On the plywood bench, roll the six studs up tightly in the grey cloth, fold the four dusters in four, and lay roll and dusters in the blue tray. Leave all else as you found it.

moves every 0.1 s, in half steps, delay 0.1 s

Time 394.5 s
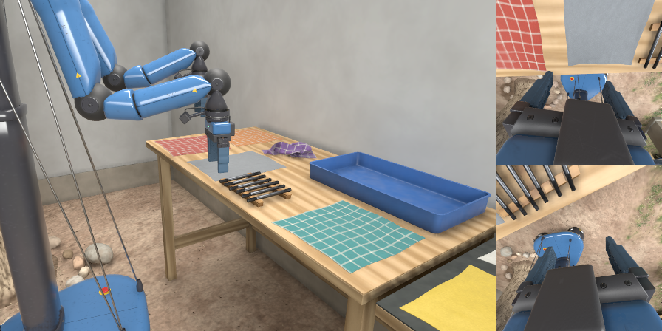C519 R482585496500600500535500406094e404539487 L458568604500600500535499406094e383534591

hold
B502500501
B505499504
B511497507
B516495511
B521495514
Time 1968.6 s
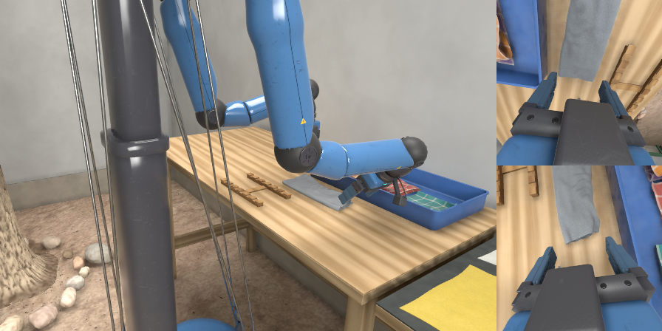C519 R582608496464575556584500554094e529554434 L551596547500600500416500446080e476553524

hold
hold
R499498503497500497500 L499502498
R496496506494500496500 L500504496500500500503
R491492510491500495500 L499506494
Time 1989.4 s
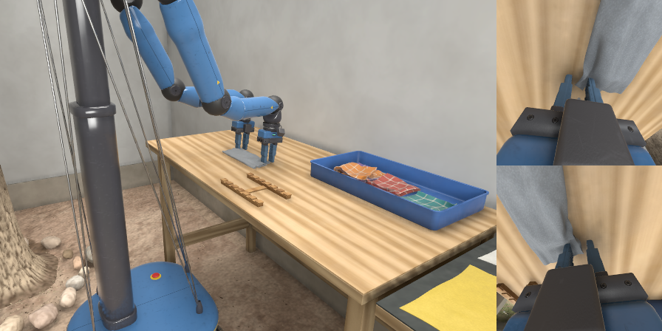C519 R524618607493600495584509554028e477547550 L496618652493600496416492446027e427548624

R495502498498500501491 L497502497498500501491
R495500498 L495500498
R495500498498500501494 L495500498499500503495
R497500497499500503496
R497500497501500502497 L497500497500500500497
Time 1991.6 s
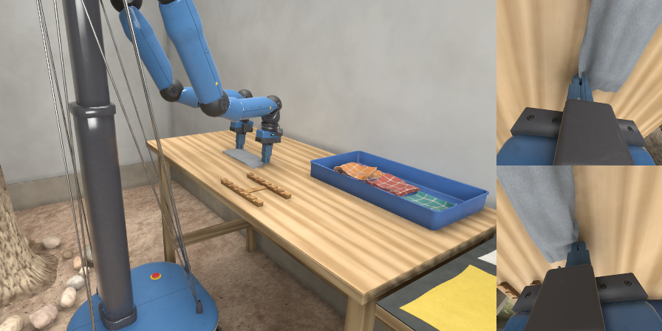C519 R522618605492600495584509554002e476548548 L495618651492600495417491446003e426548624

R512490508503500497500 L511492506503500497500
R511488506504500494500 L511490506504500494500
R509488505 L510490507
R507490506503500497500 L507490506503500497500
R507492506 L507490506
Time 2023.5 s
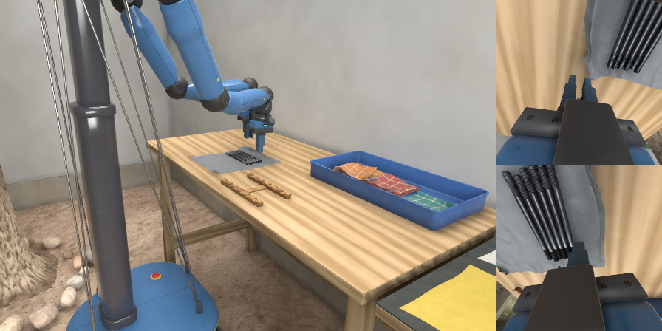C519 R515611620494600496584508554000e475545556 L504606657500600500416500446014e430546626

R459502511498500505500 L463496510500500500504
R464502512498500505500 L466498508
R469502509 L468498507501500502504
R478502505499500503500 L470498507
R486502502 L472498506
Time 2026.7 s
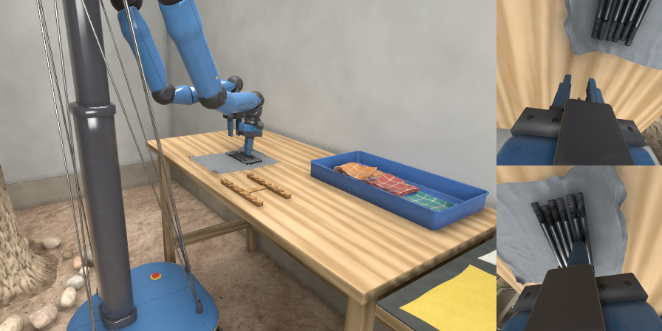C519 R504616625488599492583514553000e473544560 L488605661500600500416500446030e418551624

R509502505
R509502505
R506502504
R506502504
R508502503
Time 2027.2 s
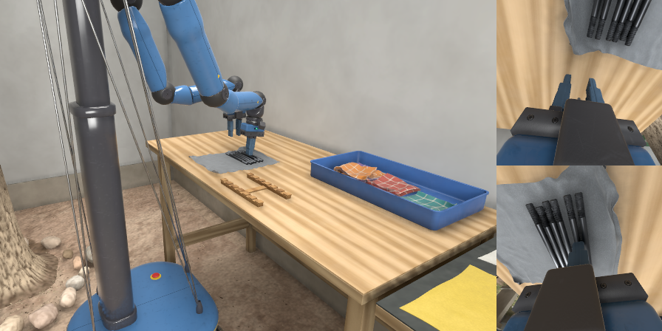C519 R505616626488599492583514553000e474542562 L488605661500600500416500446030e418551624

R508502503
R506502504
R503502503
R503502501
R503502501
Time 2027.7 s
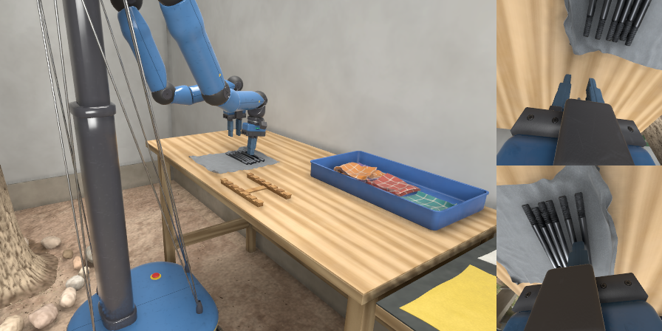C519 R507616627488599492583514553000e476541563 L488605661500600500416500446030e418551624

hold
hold
hold
R500496500
R500488500
R499484498
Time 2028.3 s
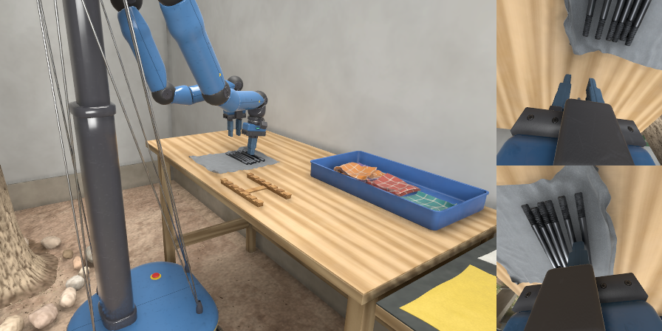C519 R507616627488599492583514553000e476541563 L488605661500600500416500446030e418551624

R497486499500500500510
R494492496502500499507
R491496495501500497514
R488500492503500497500
R483500490504500494518
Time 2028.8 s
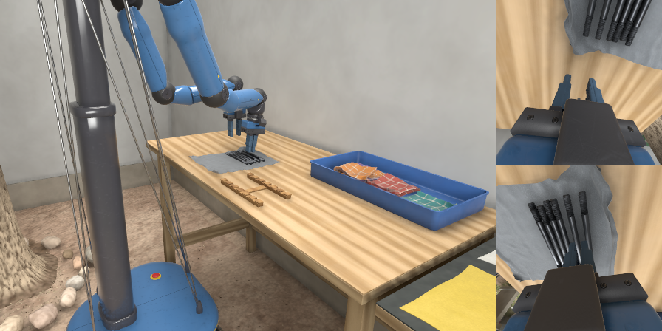C519 R506613626489599493583513554010e474543561 L488605661500600500416500446030e418551624

R478500485504500494500
R476500484504500494519
R476502484504500494500
R478502484506500493510
R478500485504500494500
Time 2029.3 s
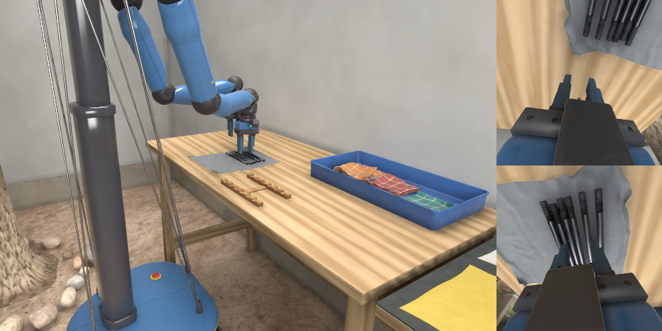C519 R501613623494600496584507554042e468548553 L488605661500600500416500446030e418551624

R482500488502500495505
R488502492502500495500
R491504495
R495504498502500499500
R497504499
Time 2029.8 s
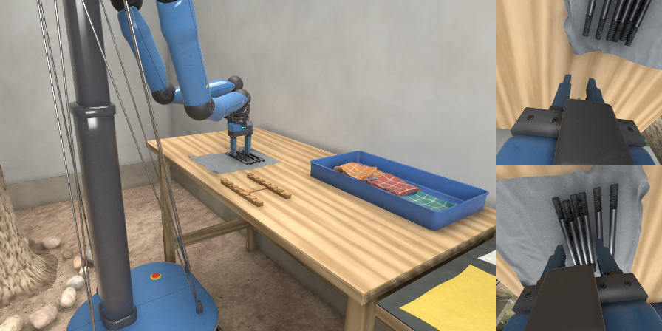C519 R496614620500600499584500554056e463551547 L488605661500600500416500446030e418551624

R499506498
R500508500
R500510500
R500508500
R500506500
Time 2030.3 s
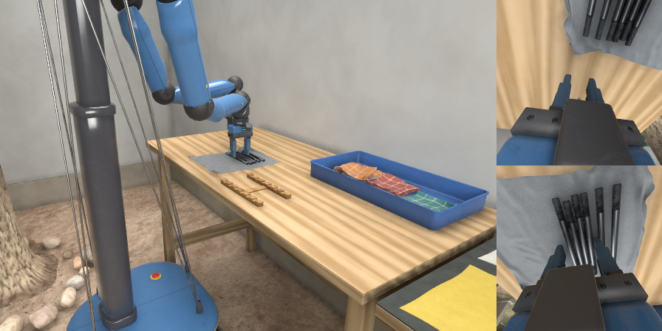C519 R496616620500600500584500554056e463551547 L488605661500600500416500446030e418551624

R500506500
R500506500
R499508498
hold
R500502500
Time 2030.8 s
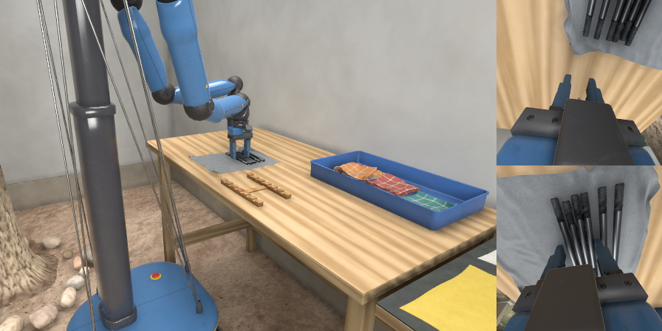C519 R496618620500600500584500554056e463551547 L488605661500600500416500446030e418551624

hold
R500500500
hold
hold
hold
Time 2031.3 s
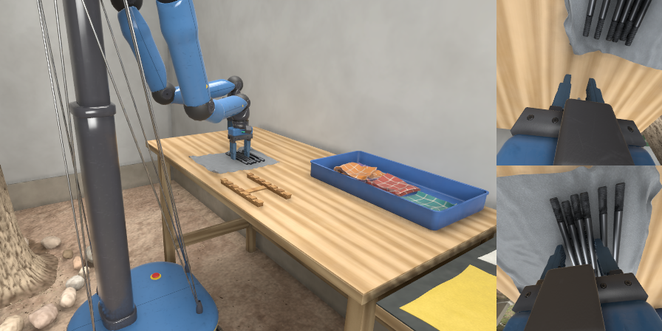C519 R496618620500600500584500554056e463551547 L488605661500600500416500446030e418551624

R501500502
R503500503500500500497
R506498504
R506498504500500500496
R505500502
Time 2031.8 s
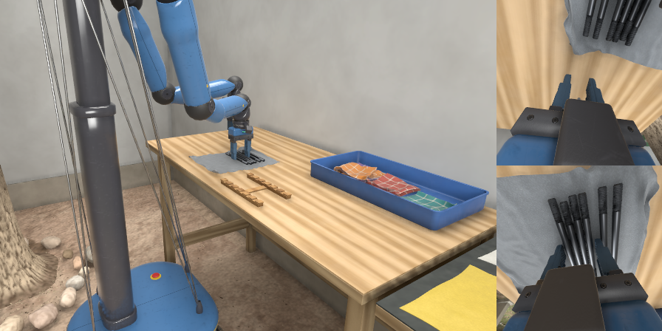C519 R497618620500600500584500554056e464551548 L488605661500600500416500446030e418551624

R505500502
R506500504
R506500504500500500496
R506500504
hold
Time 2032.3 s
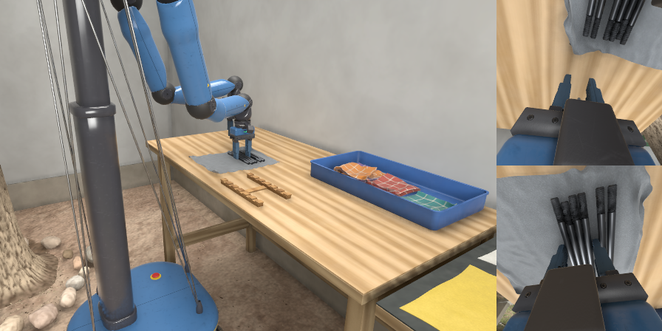C519 R498618621500600500584500554049e465550549 L488605661500600500416500446030e418551624

R503500503
R503498503
R503498503
R503500503
hold
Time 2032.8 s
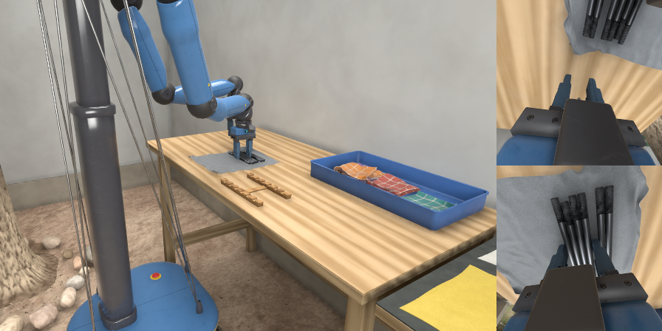C519 R499618622500600500584501554049e465550550 L488605661500600500416500446030e418551624

hold
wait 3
R500500500500500500503
hold
R500498500500500500505
hold
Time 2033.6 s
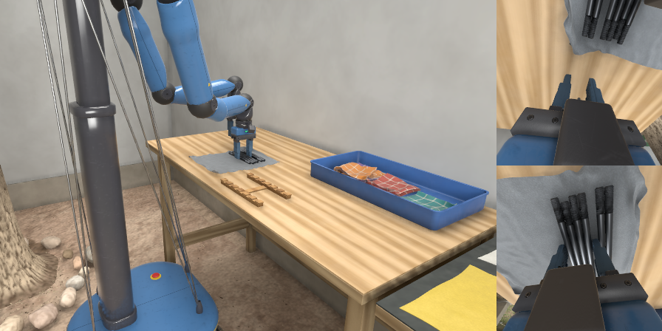C519 R499618622499600500584501554049e465550550 L488605661500600500416500446030e418551624

hold
hold
hold
R500498500
R500496500
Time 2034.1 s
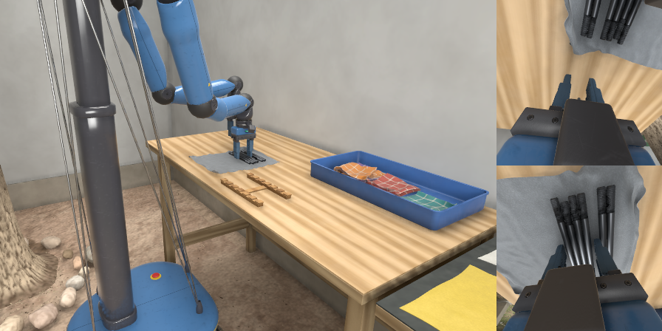C519 R499618622500600500584501554054e465550550 L488605661500600500416500446030e418551624

R500490500
R500486500
R499486498
R499486498
R500488500
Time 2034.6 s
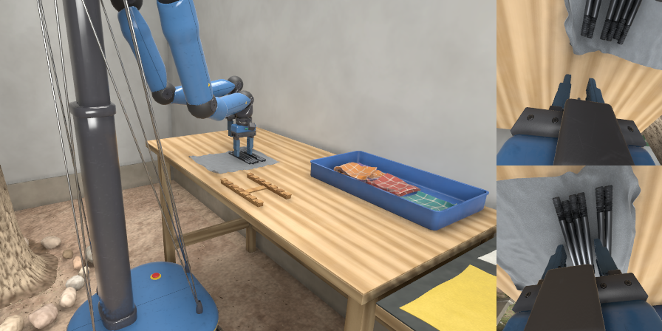C519 R499615622500600500584501554054e465550550 L488605661500600500416500446030e418551624

R501492502
R503496503
R510500507500500500494
R515500509
R518500512500500500489
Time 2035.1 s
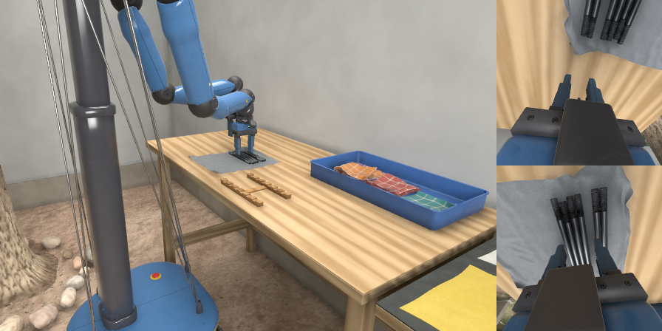C519 R500614623500600500584500554054e466549551 L488605661500600500416500446030e418551624

R520500515
R521500517499500498494
R522500516
R522498515502500499496
R519498514
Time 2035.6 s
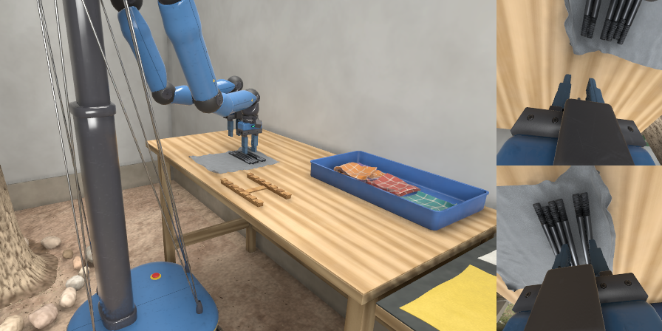C519 R506614627500600499584500554033e470546556 L488605661500600500416500446030e418551624

R514500511500500500500
R510500507
R506502504
R503508501
R500510500
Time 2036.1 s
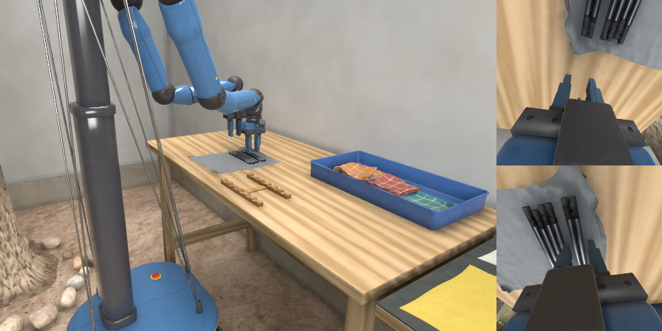C519 R509615629500600500584500554033e472544560 L488605661500600500416500446030e418551624

R498508501
R498506501
R500506500
R500508500
R500506500
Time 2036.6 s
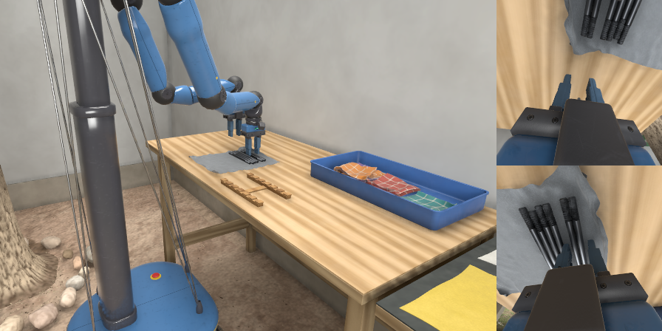C519 R509617629500600500584500554033e472544560 L488605661500600500416500446030e418551624

R500504500
R500502500
hold
hold
R499500498500500500495
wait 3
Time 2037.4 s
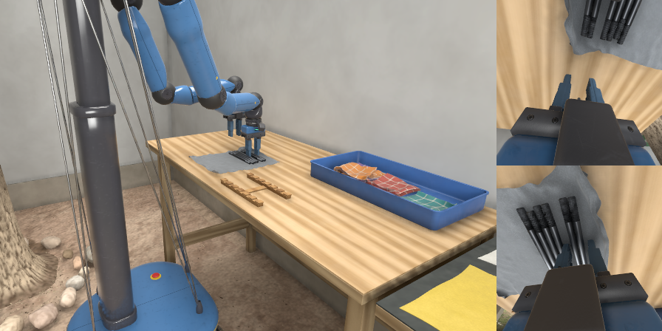C519 R509618629500600500584500554033e473544560 L488605661500600500416500446030e418551624

hold
hold
R498500501500500500497
R497500499
hold
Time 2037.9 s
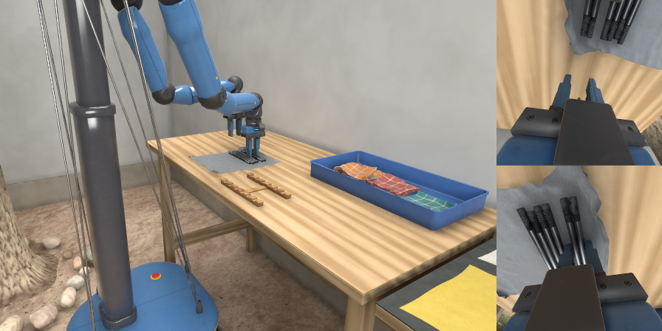C519 R509618629500600500584500554025e472544560 L488605661500600500416500446030e418551624

hold
R500498500500500500494
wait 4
R500500500500500500505
hold
hold
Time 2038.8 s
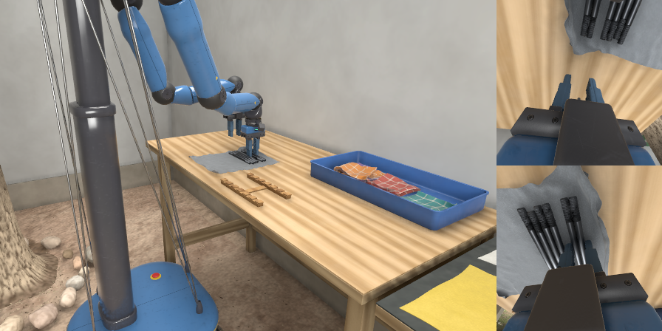C519 R509618629500600500584500554023e472544560 L488605661500600500416500446030e418551624

hold
hold
hold
hold
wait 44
R500496500 L502500499
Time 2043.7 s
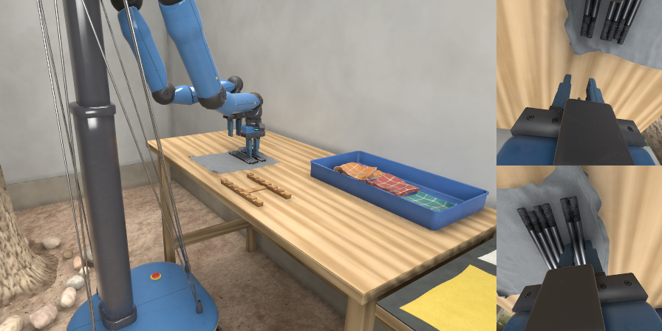C519 R509618629500600500584500554023e472544560 L488605661500600500416500446030e418551624

R500492500 L504500498
R500486500 L505500498
R499484498 L506498499
R497486499 L506498499
R497488499 L508500499
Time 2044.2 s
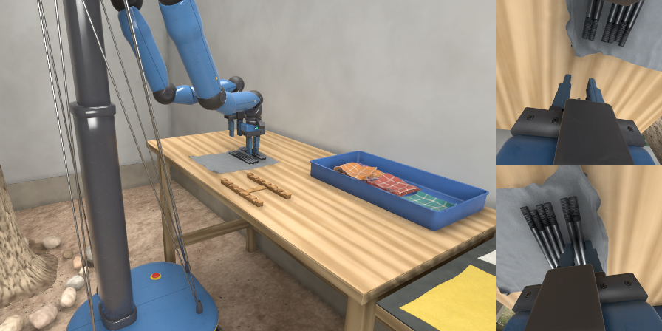C519 R509616629500600500584500554023e472544559 L490605661500600500416500446030e419551624

R497490499 L510500498
R500492500 L510500498
R497494499 L510500498
R494496496 L510500498
R488496492 L512500497
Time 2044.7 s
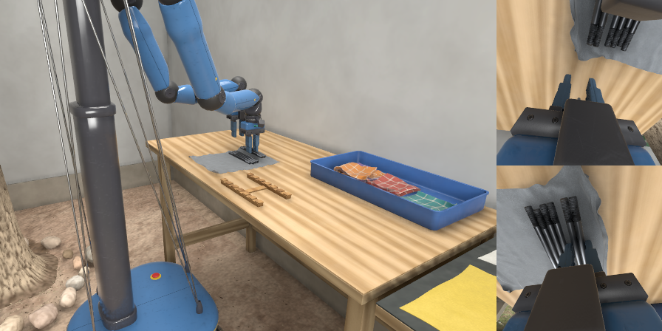C519 R508614629500600500584500554023e472545559 L493605661500600500416500446030e421550625

R486496489 L512500497
R484498488 L512500497
R481498486 L512500497
R481498486 L512500497
R481498486 L513500499
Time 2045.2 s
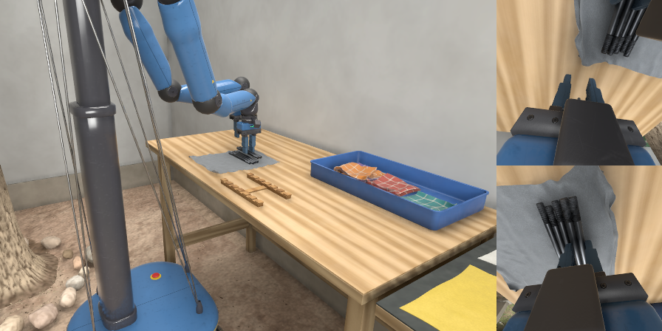C519 R504614626500600500584500554023e469547555 L496605660500600500416500446030e424549625

R482498488 L513500499
R484498489 L512500497
R490498491 L512500497
R493498494 L510500498
L510500498
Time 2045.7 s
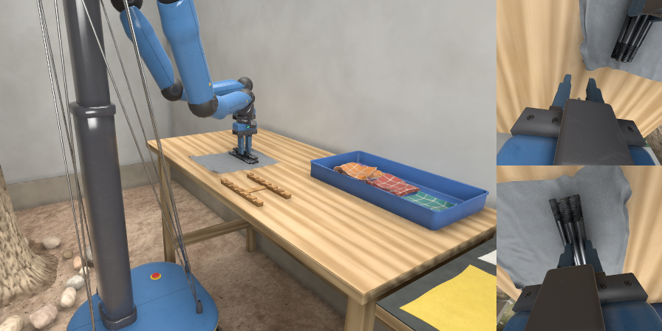C519 R500614623500600500584500554023e466549551 L499606659500600500416500446030e427548626

R497500499 L511500500
R500502500 L510500498
R500502500 L507500497
R500502500 L506498499
R499502498 L506498499
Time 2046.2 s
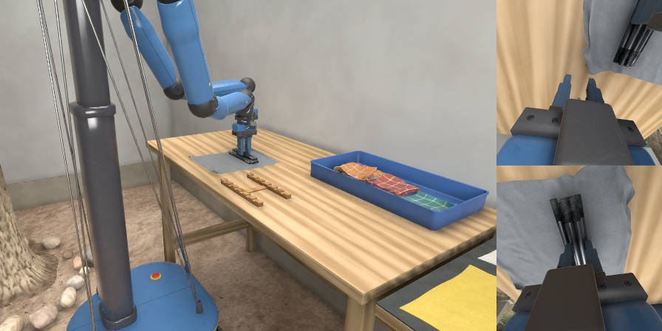C519 R500615623500600500584500554023e466549551 L502606659500600500416500446030e429547626

R499502498 L505500498
L504500498
hold
hold
hold
R500500500500500500510
